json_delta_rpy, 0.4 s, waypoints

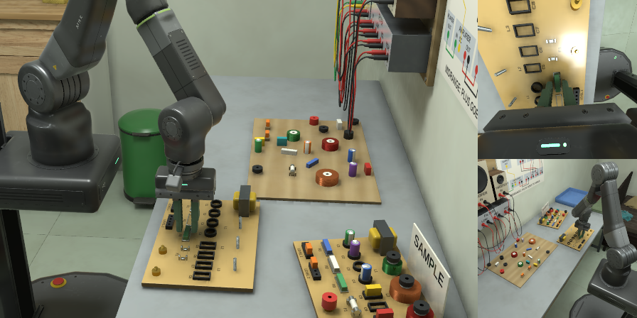R 396 -272 36, 0 1 -100, -100 0 0, 19. Base. Camera 565 -1333 735, -6 89 -46, 100 7 1

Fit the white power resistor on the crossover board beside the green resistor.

{"arm": {"position": {"x": 12.3, "y": 24.2, "z": 43.2}, "grip": 0.22}, "base": {"forward": 0.3, "left": -0.2, "turn_left": 0.0}}
